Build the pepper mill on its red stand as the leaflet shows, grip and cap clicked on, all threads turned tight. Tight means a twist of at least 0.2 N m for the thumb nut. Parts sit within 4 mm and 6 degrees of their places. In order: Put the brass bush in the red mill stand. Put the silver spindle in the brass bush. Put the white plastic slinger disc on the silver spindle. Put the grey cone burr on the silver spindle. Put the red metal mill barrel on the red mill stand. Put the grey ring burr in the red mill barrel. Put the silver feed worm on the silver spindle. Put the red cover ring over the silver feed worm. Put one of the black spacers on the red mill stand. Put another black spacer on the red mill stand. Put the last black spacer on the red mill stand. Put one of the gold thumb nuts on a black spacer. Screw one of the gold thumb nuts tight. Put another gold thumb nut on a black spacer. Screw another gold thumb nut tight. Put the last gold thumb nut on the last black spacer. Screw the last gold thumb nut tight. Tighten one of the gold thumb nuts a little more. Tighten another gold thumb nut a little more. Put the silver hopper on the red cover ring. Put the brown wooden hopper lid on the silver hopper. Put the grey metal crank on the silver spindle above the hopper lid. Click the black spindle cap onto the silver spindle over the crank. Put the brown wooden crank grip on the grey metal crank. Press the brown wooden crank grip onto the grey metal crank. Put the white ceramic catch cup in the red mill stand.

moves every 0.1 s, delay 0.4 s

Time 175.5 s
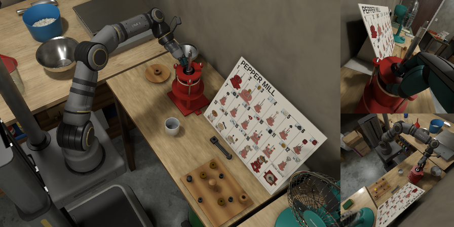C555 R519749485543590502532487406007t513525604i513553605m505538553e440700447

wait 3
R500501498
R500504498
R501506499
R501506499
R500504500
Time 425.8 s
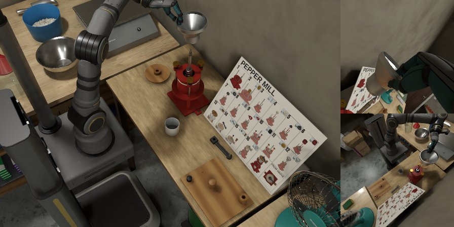C555 R511698488554578469568438461000t513533604i517543605m504544605e444680435

R501500499
hold
R501499499500500501500
R502497497502500507500
R504496495504499513500
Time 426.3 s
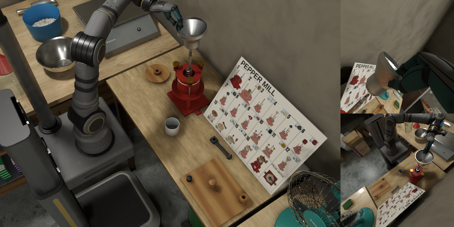C555 R511699483553578467566438457000t513533604i517543605m504544605e443679433

R504502495504499513500
R503510497
R502519499t503521491
R501526500
R500534500
R500541500
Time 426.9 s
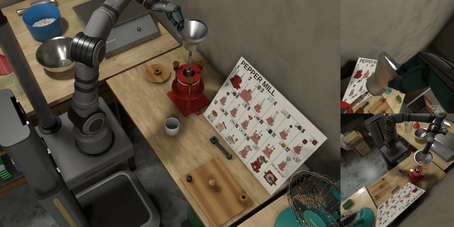C555 R512700482543585470573447456000t513533604i517543605m504544605e443679432

R500546499
R501547499
R501543499
R500536499
R500528499
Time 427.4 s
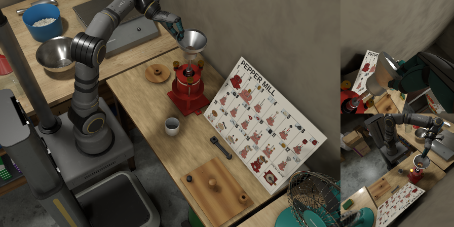C555 R512712482542586470574449456000t513533604i517543605m504544605e443679432

R500520499
R501513500
R501509500
hold
hold
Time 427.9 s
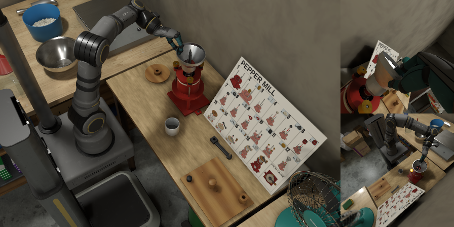C555 R512728482542586470574449456000t513533604i517542605m504544605e445680434

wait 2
R501501498
R501502497
R500503497
R500503498
R501503499
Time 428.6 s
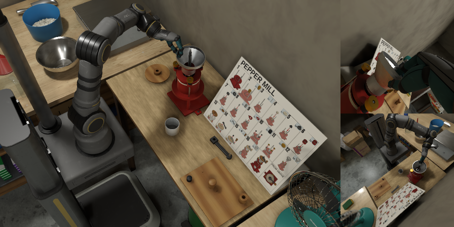C555 R512732482542586470574449456000t513533604i517542605m504544605e446680435

R503503499e505501499
R503503498
R503503498499500498500
R501503499498500497500
R499503500497500496500
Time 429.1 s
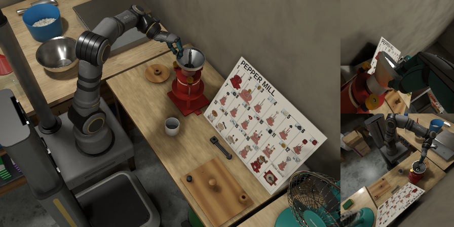C555 R512733482542586470574449456000t513533604i517542605m504544605e446680435

R499502501
hold
R500501500500500499500
R501500499
R501500499500500499500
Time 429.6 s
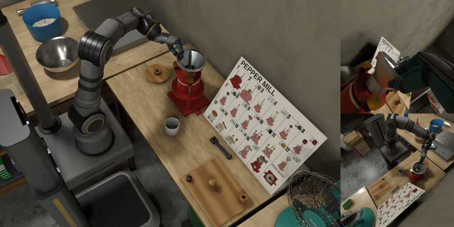C555 R512734481544584469572447456000t513532605i517542605m504544605e448681435

hold
hold
hold
hold
R499501500499500497500
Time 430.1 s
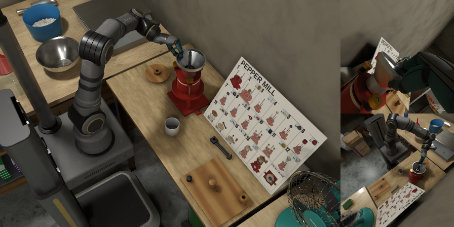C555 R512735482545583468571445457000t513532605i517542605m504544605e448681436

R498503501498500494500
R498505501
R499505500
hold
hold
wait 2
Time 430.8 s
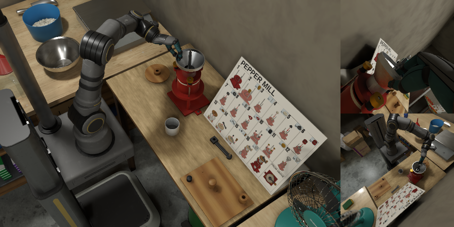C555 R511736482549581467569441458000t513532605i517542605m504544605e449681437

Rt502516494i500492497m500495498
Rt501506498i500497499m500498499
Rt500499500i500501500m500501500
Rt500499500m500501500
Rt500498500i500502500m500502500
Rt500498500i500502500m500502500
Rt500495500i500508500m500506500
Rt500490500i500512500m500511500
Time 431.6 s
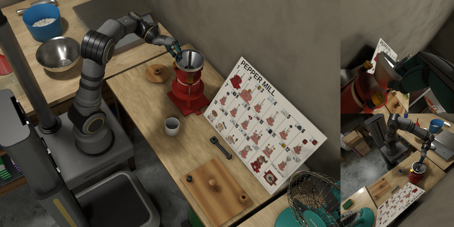C555 R511736482550580467568440458001t512531605i517544606m503545605e449682437

Rt500486500i500516500m500515500
Rt501483500i500518500m500516500
Rt501488500m500513500
hold
hold
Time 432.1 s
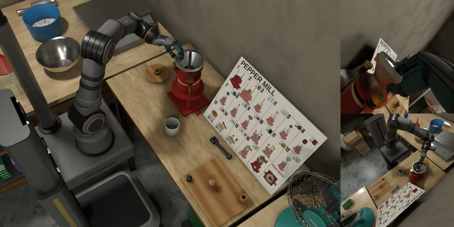C555 R511737482550580467568440458017t512524605i517553606m503554605e449682437

hold
Ri500501500
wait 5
R501498499
R501491499
R501483500
R499473501501500500500
R494469504502500501500
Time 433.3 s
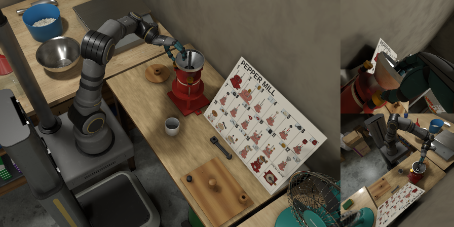C555 R511737482550580467568440458047t513509605i517569606m503569605e449682437

R483482512505500505500
R472502522508500509500
R466522528510499512500
R466535531511499514500
R469544530511500516500
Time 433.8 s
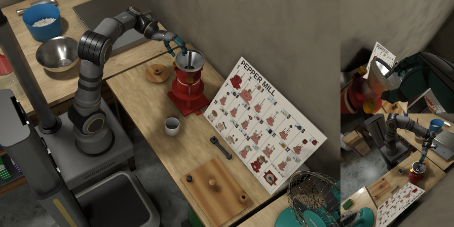C555 R511729482550581468568441458047t513509605i517569606m503569605e447680436

R473549530511500517500
R477553528511500517500
R481555526511500516500
R485558524511500516500
R488559522510500516500e520517517
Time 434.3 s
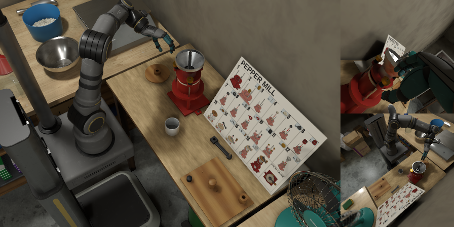C555 R498737493536591479577458451047t513509605i517569606m503569605e447682439

R492558519509500514500e522519516
R496556515508500513500
R498549511506500510500
R500541507504500508500
R500527503
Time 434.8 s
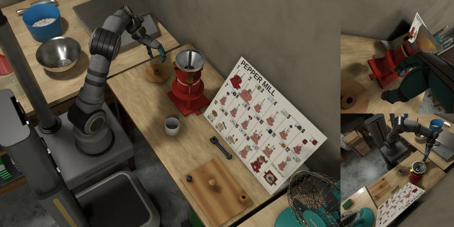C555 R489758504517598491583481447047t513509605i517569606m503569605e454688447

hold
hold
R501501499
hold
hold
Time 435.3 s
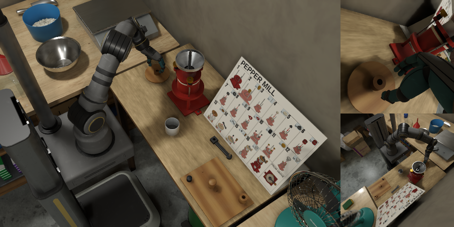C555 R487779509501600499584499446047t513509605i517569606m503569605e460695453

R503508503
R504517506
R505521507
R505519507
R503513505
hold
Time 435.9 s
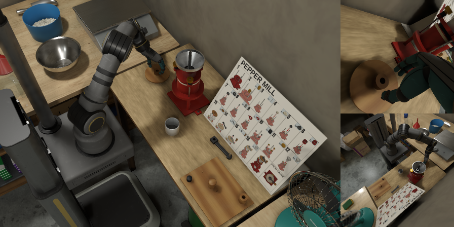C555 R487782510500600500584500446047t513509605i517569606m503569605e461696454

hold
R501500499
hold
hold
Rt500504500i500496500m500495500
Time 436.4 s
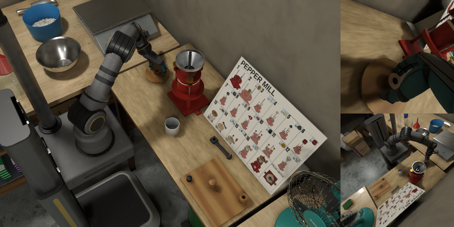C555 R488789513500600500584500446047t513509605i517569606m503569605e462700458

hold
Rt500505500i500495500m500495500
Rt499504500i500495500m500495500
Rt499504500i500494500m500495500
Rt500505500i500494500m500495500
Rt500505500i500494500m500495500
Rt500506500i500493500m500495500
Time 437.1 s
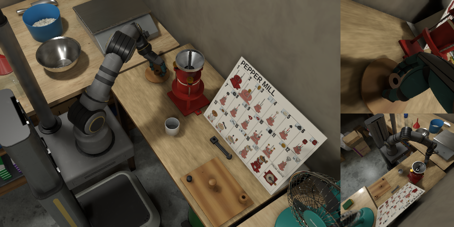C555 R489789512500600500584500446040t513513605i517566606m503565605e462700458

Rt500506500i500493500m500499500
Rt500506499i500495499m500498499
Rt501517495i500489496m500494498
Rt502527490i499482493m500490496
R500495500t503530488i499480492m500489496
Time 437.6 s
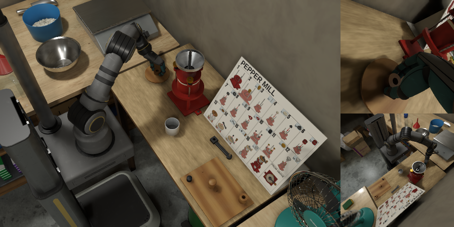C555 R489789512500600500584500446027t513518605i517558606m503558606e462700457

R501485499t503530488i499479492m501489496
R501472499500500499500
R500461497500499498500
R500450496500498497500
R501440493500498497500e488476477
R503434491500498498500
R506431489500498498500
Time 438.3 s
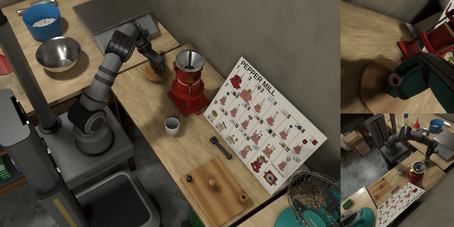C555 R489785512500600500584500446023t513521604i516556605m503556605e462698456

R508431486500498499500
R511431483500498499500
R513432480500498499500
R517433478500498499500
R521436475500498499500
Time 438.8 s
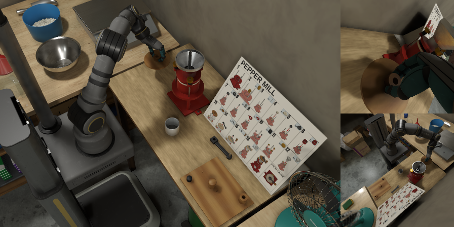C555 R489764510504600501586497449023t513521604i516556605m503556605e456689447

R524438472500497500500
R528442469
R532446466499497500500
R537452462499497501500
R541459459499496501500
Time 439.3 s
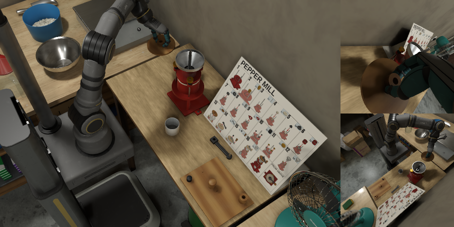C555 R495734502505600501587496451023t513521604i516556605m503556605e449681436

R543469459500496502500
R542480460500496502500
R536495467499496503500
R525509477499497503500
R514514488499497502500
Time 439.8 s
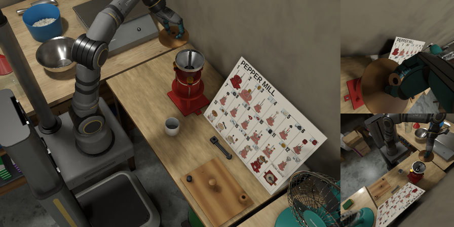C555 R507714490504600501589496455023t513521604i516556605m503556605e445678429

R507511495
R503505498
hold
hold
hold
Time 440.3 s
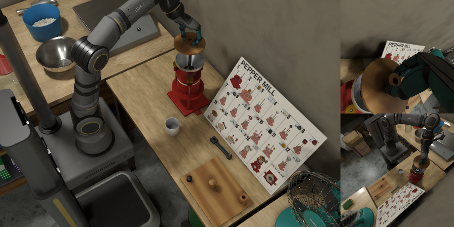C555 R521711477500600500592500460023t513521604i516556605m503556605e445678426

hold
hold
R500500501
hold
hold
Rt502529489
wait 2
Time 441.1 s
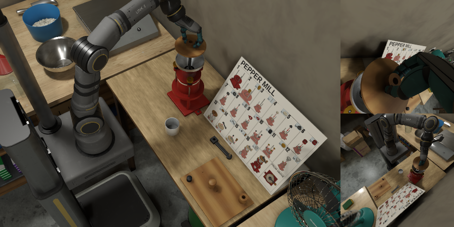C555 R522712476500600500592500461023t513521604i516556605m503556605e445678426

R501505499498500495500
R500511499496500490500
R498513500495500486500
R496513501494500484500
R495510502494500484500
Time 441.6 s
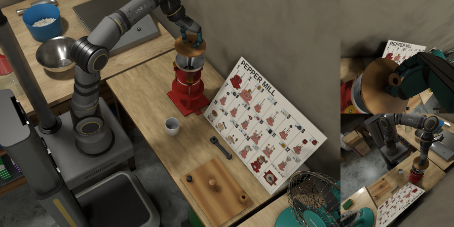C555 R522712477500600500592500461023t512521604i516556605m503556605e445678426

R495509503494500485500
R496507502495500489500
R497507501
R499506500
R501506499500500501500
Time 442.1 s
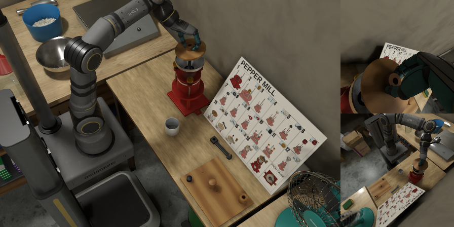C555 R521717477518598493590481462023t512521604i516556605m503556605e440677425

R504504498503500507500
R507503497506500513500
R508501497508500518500
R508501497509500519500
R506500498506500514500
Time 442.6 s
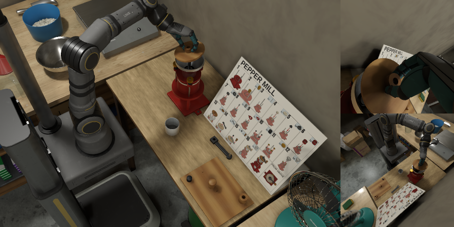C555 R520719477527596489588471463023t512521604i516556605m503557605e439677425

R503500498504500508500
hold
R501499499
hold
hold
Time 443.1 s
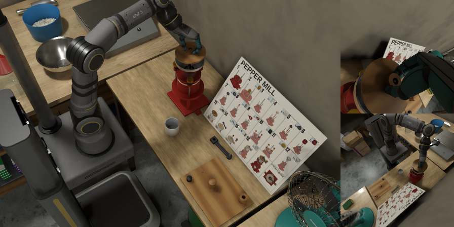C555 R522720477506600498592493461023t512521604i516556605m503557605e443677425

R501505499500508500500
R501510499500515500500
R501511500500521500500
R501509500499523500500
R501505500500524500500e524509512
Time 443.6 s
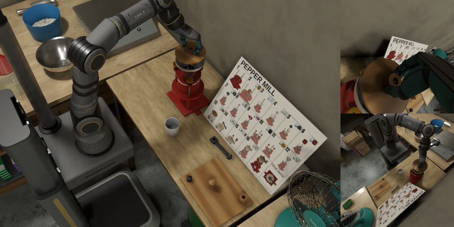C555 R522720476504600499592497461023t512521604i516556605m503557605e443678425

R501505499500525500500
R501505499500525500500
R501502499500524500500
R500500500500517500500
hold
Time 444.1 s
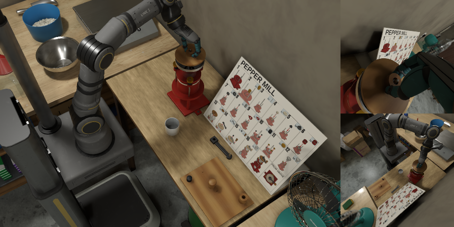C555 R522723476504600499580496441023t512521604i516556605m503557605e450680429

hold
hold
hold
R501502499
R501503499
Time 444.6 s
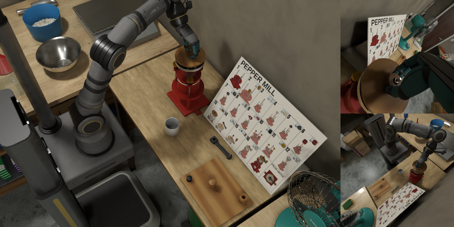C555 R522724476503600498558497419023t512521604i516556605m503557605e457683434

R501505499
R501506500
R501506500
R500504500
hold
R500501499
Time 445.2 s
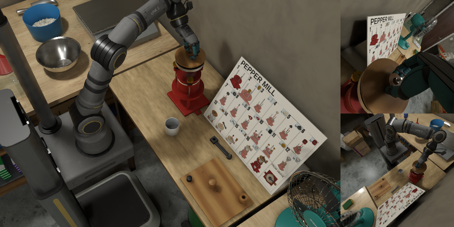C555 R522725476503600498557496418023t512521604i516556605m503557605e457684434

hold
hold
hold
hold
R500501501
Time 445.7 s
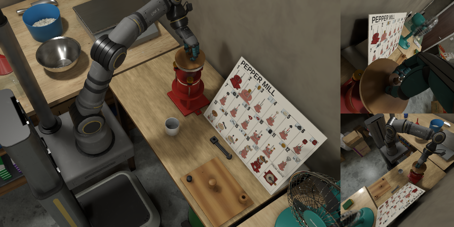C555 R522727476503600498557496418023t512521604i516556605m503557605e457684434

R500503501
hold
hold
R500501500
Rt504529489m500489496
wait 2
Rt502515496i501489497m501495498
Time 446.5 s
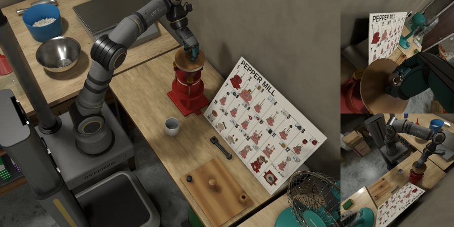C555 R522728477503600498557497418023t512521604i516556605m503557605e457684434

Rt499500500i500499500m501500500
Rt500499500i500501500m501501500
Rt500499500i499502500m500502500
Rt500498500i499502500m500502500
Rt500497500i499502500m500502500
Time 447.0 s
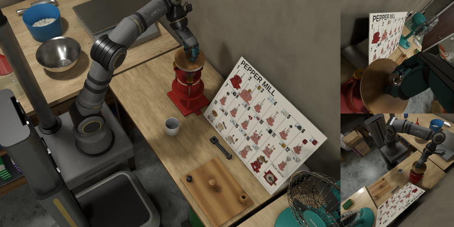C555 R522728477503600498557497418024t512520604i517557606m503557605e457684434

Rt500491500i500508500m500508500
Rt501490500i501507500
Rt501491500m500505500
Rt501493500
Ri501500500
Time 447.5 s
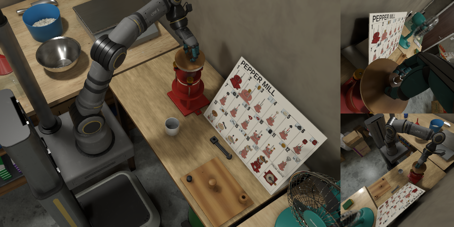C555 R522728477503600498557497418029t512519604i516560606m503560606e457684434

Rt500497500
Rt500499500
hold
R501497500t500501500
R501491500
R501484500500499500500t500502501
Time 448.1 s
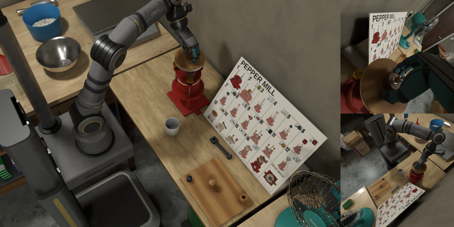C555 R522728477503600498557497418045t513509604i517567606m503567606e457684434

R500478499500497501500t500503500
R500479499500496501500
R500485499
hold
hold
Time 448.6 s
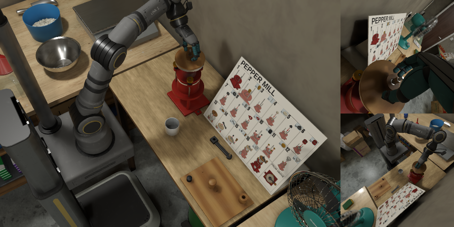C555 R522726477503600498557497418044t513510604i518567606m503567606e457684434

hold
hold
R501500499
Rt500498501i500503500m501501500
Rt500491502i501511501m501507501
Rt500483501i502518500m501515501
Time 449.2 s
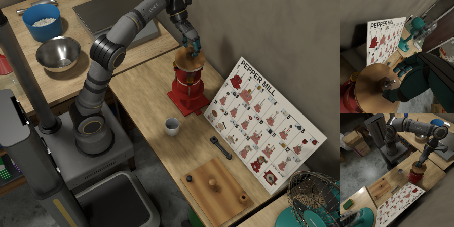C555 R522720477502600498560497420041t513512604i518567606m503567606e457683434

Rt500481498i502517498m501520499
Rt500486497i501511497m501516498
Rm501509499
hold
hold
hold
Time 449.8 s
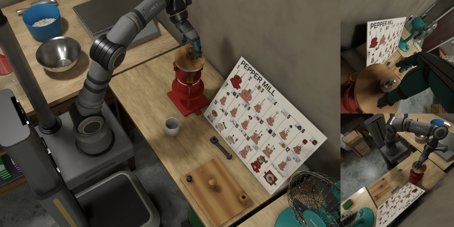C555 R522720477502600498560497420077t513495605i520585606m504584606e457683434

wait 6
R502492498501496501500t500508502i501499500m500497500
R504485496501491501500t500514502i501493500m500491500
R509482491500485502500t500515501i500491500m500489500
R513484485500481503500t500511500m500489500
R520493477500478504500t500509499i500493499m500489500
R525502470500476504500t500511500i500491500m500488500
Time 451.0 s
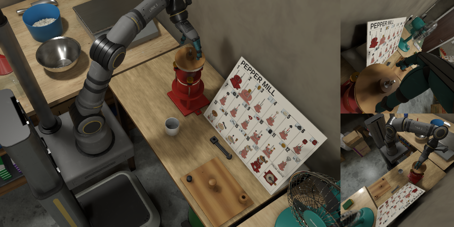C555 R522720477502600498560497420081t513490603i519585606m505589606e456683434

R529513464499476503500t500506500i500490500m500488500
R532522460499475502500t500504500i500491500m500495500
R533531457499475502500t500503500i500495500m500494500
R532538455500475502500t500503500i500497500
R531544455500475502500i500497499m500498499
